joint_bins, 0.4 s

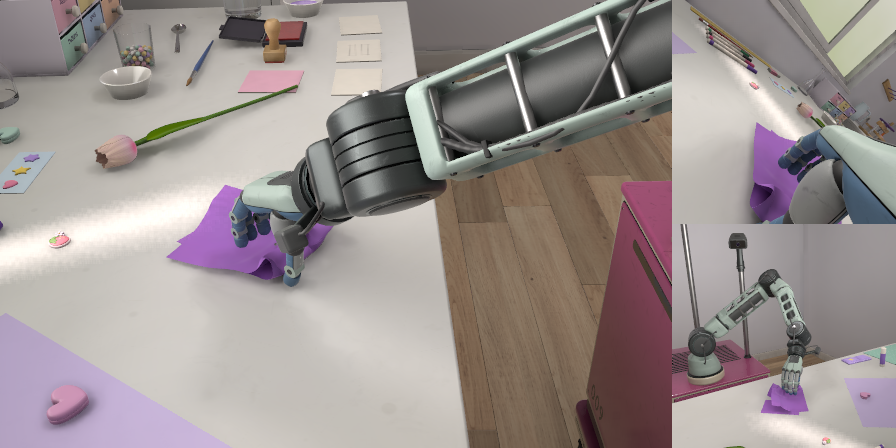R joints -81 52 -71 113 0 24 72, 842 126 761, 17 -18 -97, 71 -66 25, 55, tips 12 5 105, 17 72 105, 3 74 105, -10 69 102, -23 71 92. Camera 732 734 1182, 6 -84 -54, -100 -4 -4

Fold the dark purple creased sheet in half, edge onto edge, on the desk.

130 110 129 124 127 142 120 145 128 131 128 128 125 128 128 126 128 128 124 128 128 124 128
